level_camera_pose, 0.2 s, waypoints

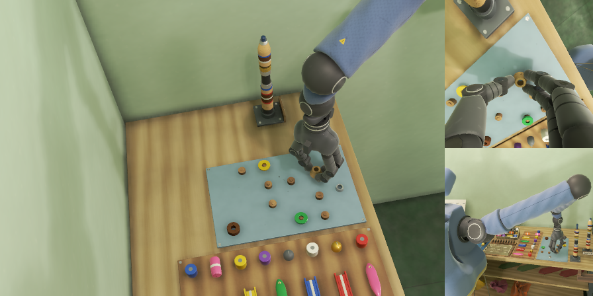R 112 1181 797, 1 100 -1, 83 -2 -56, 15, tips 0 -19 176, 15 19 178, -15 18 178. Base. Camera 1220, -9 80 60, 99 11 0
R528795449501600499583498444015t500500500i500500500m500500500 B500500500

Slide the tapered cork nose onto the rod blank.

R528791450501600499583498444000t500506498i500497499m500495498
